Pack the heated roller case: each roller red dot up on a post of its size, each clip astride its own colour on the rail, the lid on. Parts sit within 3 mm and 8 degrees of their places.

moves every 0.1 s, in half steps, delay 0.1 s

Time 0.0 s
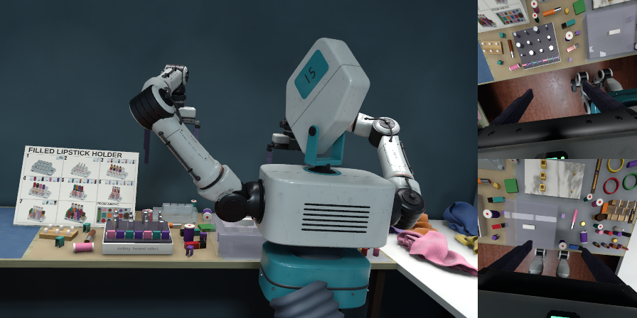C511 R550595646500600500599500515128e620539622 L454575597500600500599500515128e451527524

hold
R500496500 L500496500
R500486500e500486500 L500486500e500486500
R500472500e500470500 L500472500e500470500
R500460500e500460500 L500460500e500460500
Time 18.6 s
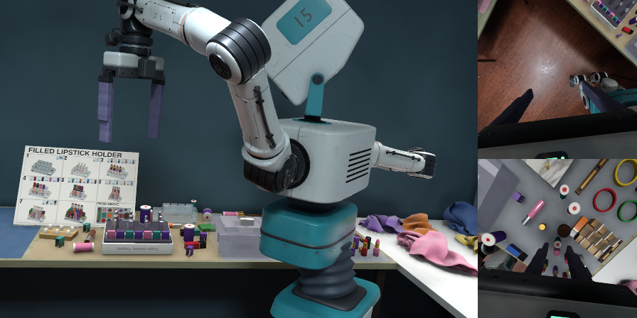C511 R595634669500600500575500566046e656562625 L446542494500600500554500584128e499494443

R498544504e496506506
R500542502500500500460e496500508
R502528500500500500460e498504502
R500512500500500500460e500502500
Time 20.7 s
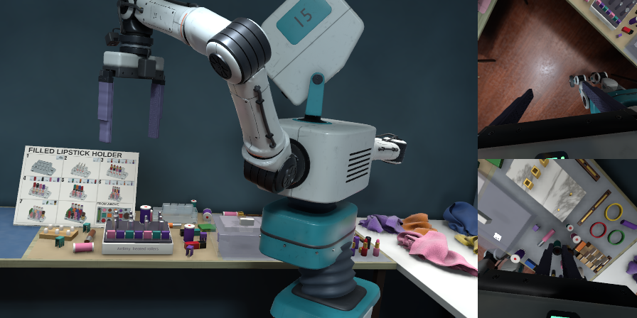C511 R568615681501600500574500568021e636555653 L446542494500600500554500584128e499494443

R389480547502498502500
R389484547
R389490547
R391498547502498502500e385470531
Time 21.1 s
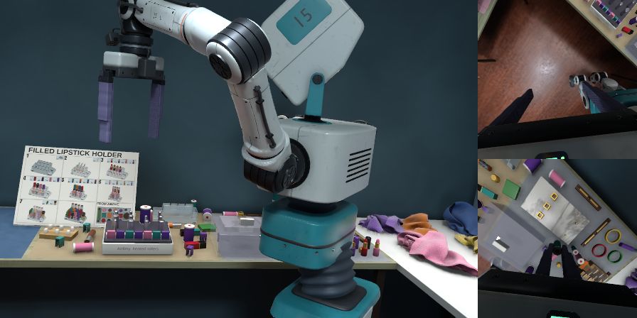C511 R543611691501600499573500568021e613547667 L446542494500600500554500584128e499494443

R393504547
R403506543502498502500
R419510536
R443508526
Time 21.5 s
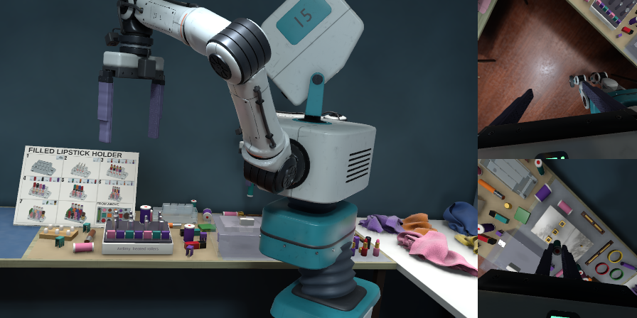C511 R519611701501600499572500569021e587542671 L446542494500600500554500584128e499494443

R467506517
R486502510
hold
hold
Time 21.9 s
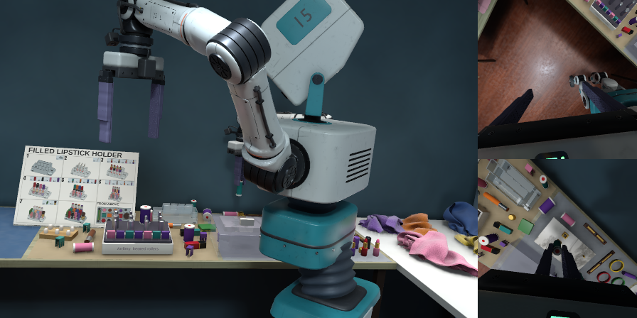C511 R510612704500600500572500569021e577543671 L446542494500600500554500584128e499494443

hold
hold
hold
B500500506
B500500517
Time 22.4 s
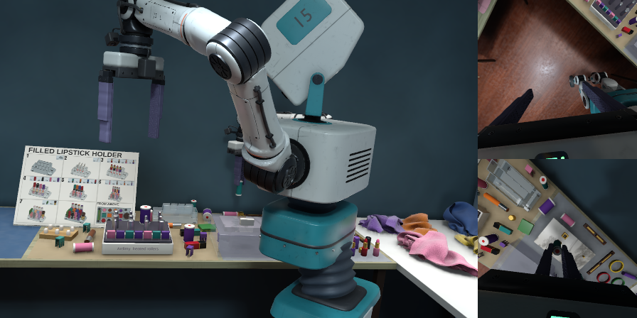C511 R510612705500600500572500569021e577543671 L446542494500600500554500584128e499494443

B500500529
R498500498 L500500498 B500500539
L500500498 B500500549
R498500500 B500500558
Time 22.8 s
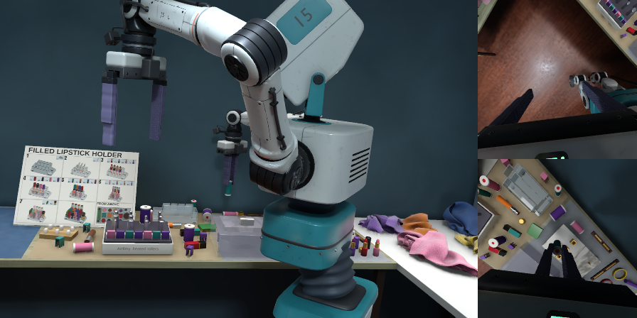C511 R496612700500600500566500575021e566543672 L450542484500600500547500589128e507494438

L500500498 B500500565
R498498498502498500500 B500500570
L502500498 B500500573
B500500575
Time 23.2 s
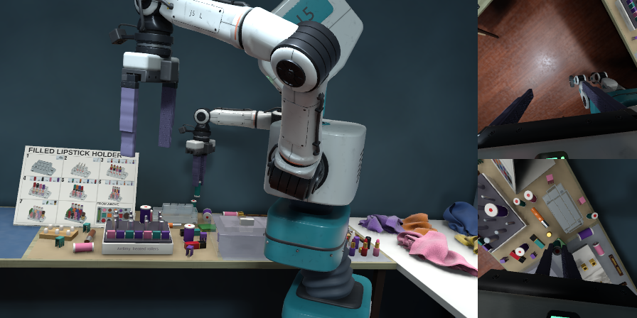C511 R465612683500600500550500587021e539543669 L462542463500600500528500596128e527494429

R500500500 B500500575
B500500573
B500500568
B500500563
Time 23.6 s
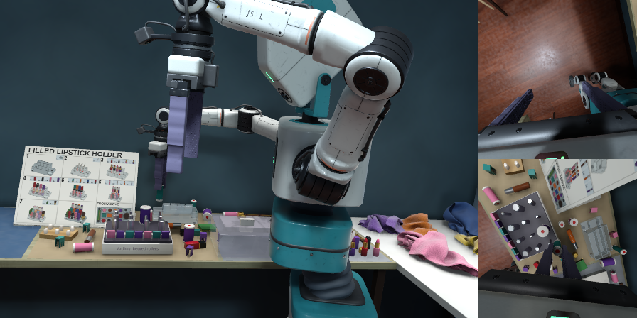C511 R434612656500600500528500596021e509543660 L482542441500600500505500600128e553494423

B500500556
B500500547
R500500502 L498500500 B500500536
L498500502 B500500525
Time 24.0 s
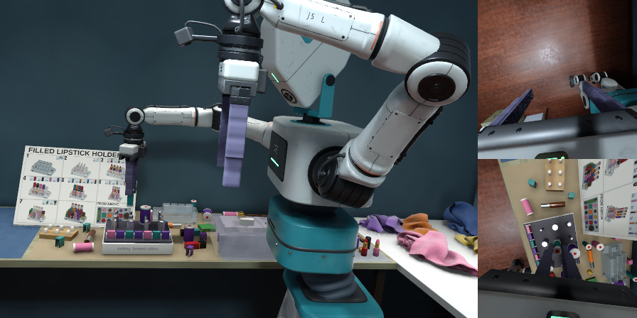C511 R415612632500600501511499599021e488543648 L501542428500600500488500599128e573494423

R502500504498502500500 B500500514
L498500502
hold
hold
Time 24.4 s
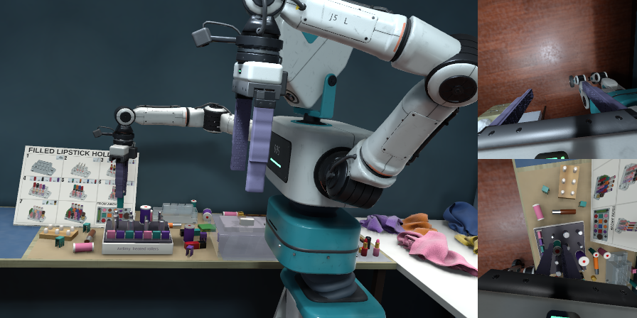C511 R411612624500600500507500600021e483543645 L506543425500600500483500598128e579494424

hold
hold
R494508488500498500500
R487514478500496500500
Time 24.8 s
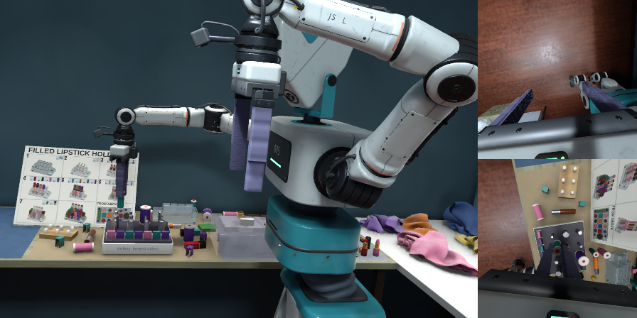C511 R411612624500600500507500600021e483543645 L505542425500600500483500599128e578494424

R487516478500496500500
R490514484500496500500
R496508490
hold
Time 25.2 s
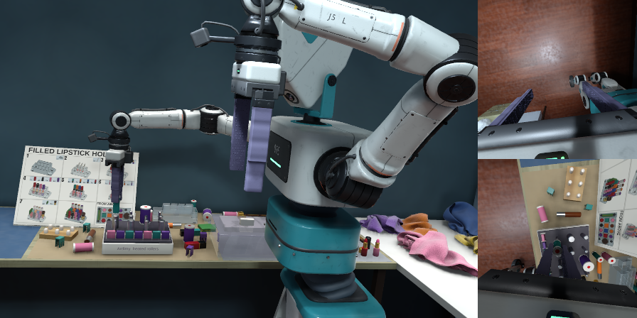C511 R408616620500600500503500600021e480544642 L505543425500600500483500599128e578494424

hold
hold
hold
R498514502
R498530502500500502500
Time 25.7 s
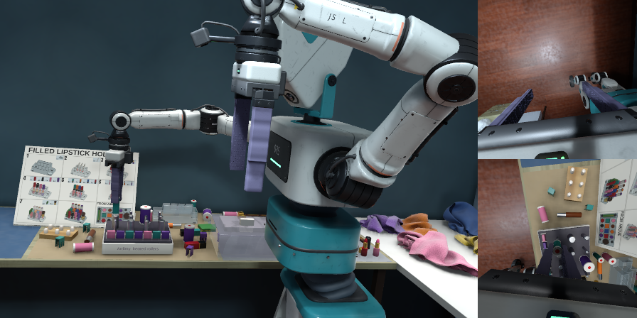C511 R408616620500600500503500600021e480544642 L505542425500600500483500599128e578494424

R500540502
R500544502
R500542500
R500538498
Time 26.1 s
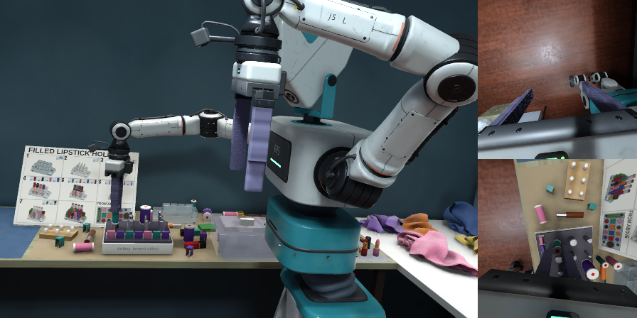C511 R408625620500600500503500600021e480547642 L505542425500600500483500599128e578494424

R500530500
R500524502500500500510
R500516500
R500508500
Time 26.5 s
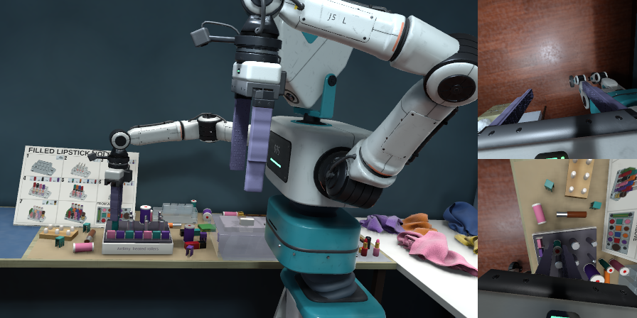C511 R408632620500600500503500600022e479551641 L505542425500600500483500599128e578494424

R500504500
hold
hold
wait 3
R502472502
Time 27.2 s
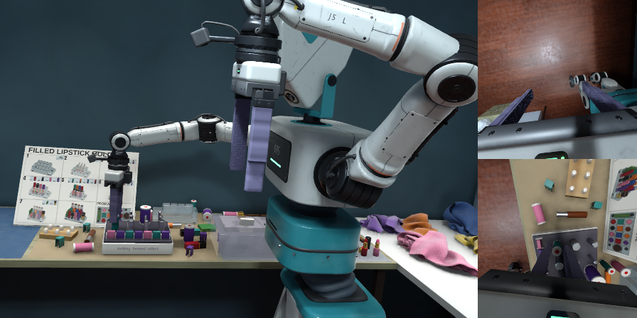C511 R408632620499600500503500600031e479551641 L505542425500600500483500599128e578494424

R506448506e512472512 Le500500500
R527446531500498506500
R554460558500496510500
R572480578500496512500
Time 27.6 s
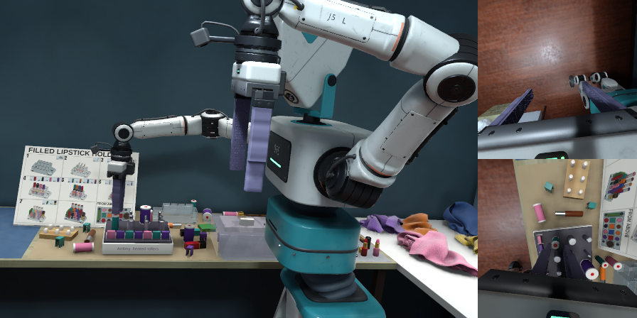C511 R411624623497600500502500600031e484547646 L505543425500600500483500598128e578494424

R580498584500494512505
R582504586500494514500
R582504586500494514500
R584504588500494514500
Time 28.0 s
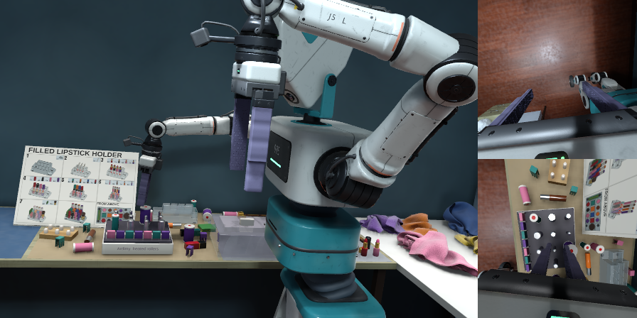C511 R428622641486599500499500600031e508548664 L505543425500600500483500598128e578494424

R584504588500494512500
R582502586500494512500e626526514
R582504586500494514500e622528503
R582506586498494514500e614522493
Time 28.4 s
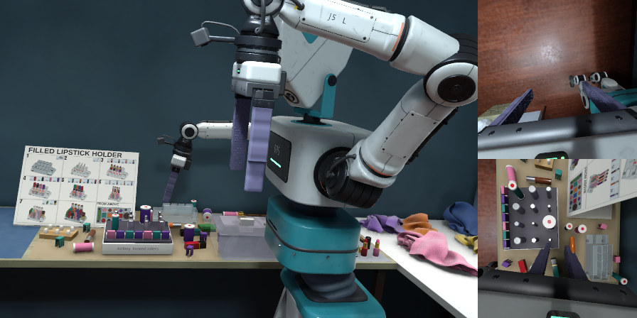C511 R446622661476597499494500600036e537553671 L505543425500600500483500598128e578494424

R584506588498494514500e611522483
R584506588500494514500e597526477
R582510586500494514500e585524472
R582512586504494514500e575522470
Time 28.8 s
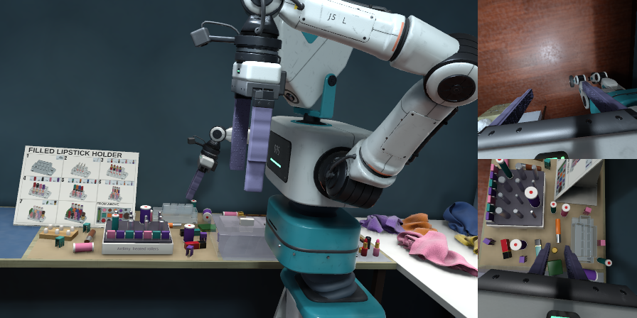C511 R465623681465593496489500599036e562559668 L505542425500600500483500599128e578494424

R582514588508494514500e565528468
R581516590510494514500
R580522588510494516500
R578532584508494514500
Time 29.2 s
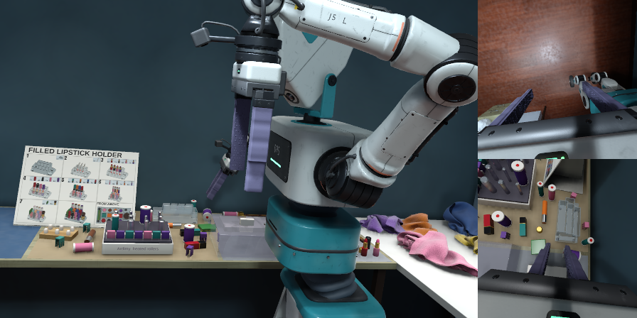C511 R483626701454589497484495599036e576565661 L506542425500600500483500599128e578494424

R576542580504494512500
R566546570502494512500
R552544556500494510500
R535532537
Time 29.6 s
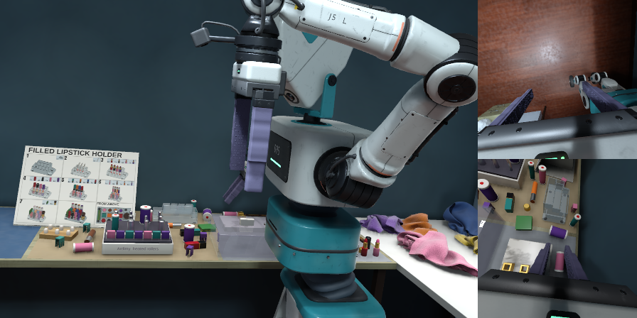C511 R499635718444583497481490598036e578572658 L505542425500600500483500599128e578494424

R521520523502500502500
R510510510
hold
hold
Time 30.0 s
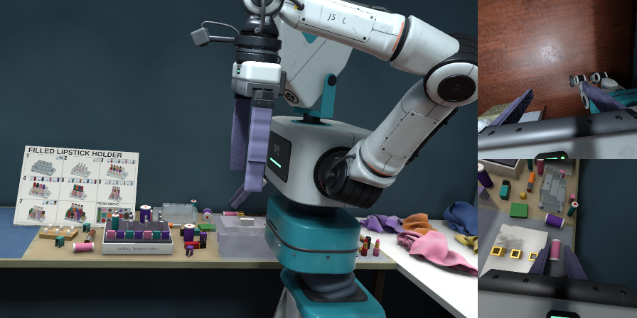C511 R505640724442581496479490597036e575575659 L505542425500600500483500599128e578494424

hold
hold
R498514504500498500500
R496530508
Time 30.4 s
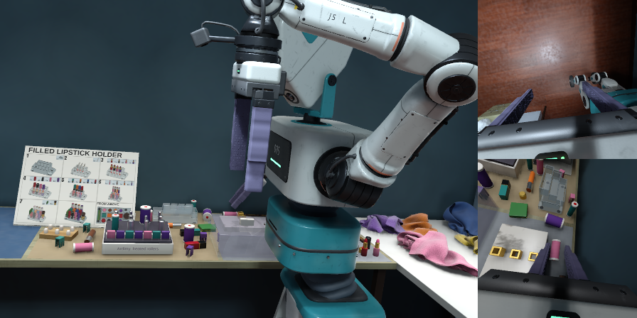C511 R505640724442581497479489597036e575575659 L505542425500600500483500599128e578494424

R496538506500498500500
R500538502
R500530500
R500522500500500500464
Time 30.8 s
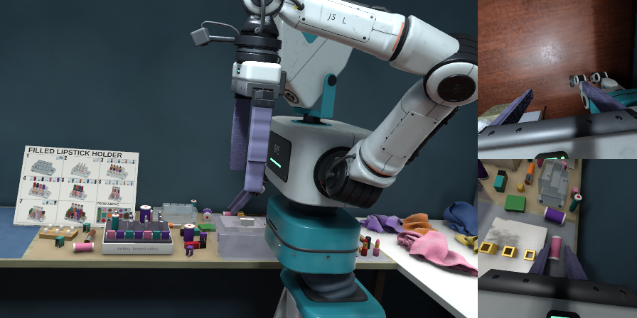C511 R504649725442581495478490597036e571578660 L505542425500600500483500599128e578494424

R500516500
R500510500
R500504500
hold
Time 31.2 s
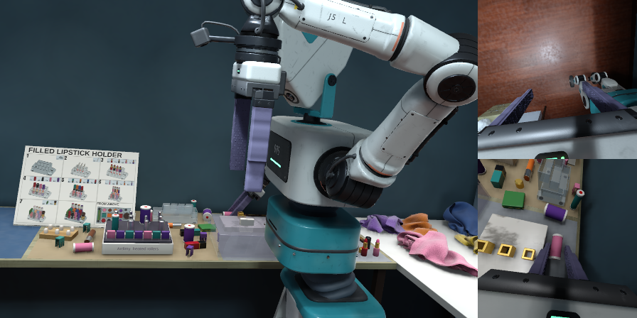C511 R504652725442581495478490597032e569580659 L505542425500600500483500599128e578494424

hold
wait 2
R500474500
R496446496500500498500
R483428481502492492500
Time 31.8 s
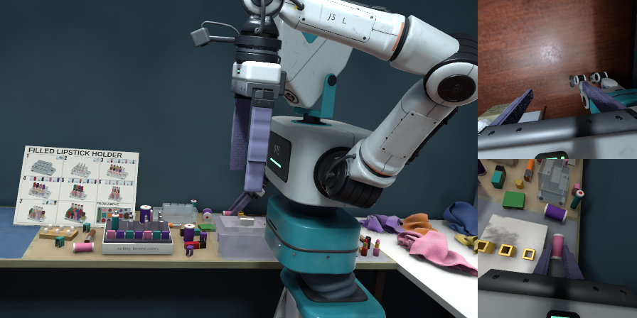C511 R504649725442581496478490597027e570579659 L505542426500600500483500599128e578494424

R465418467504484484500
R447424450507478476500
R434440438509472470500
R426458430509466466500
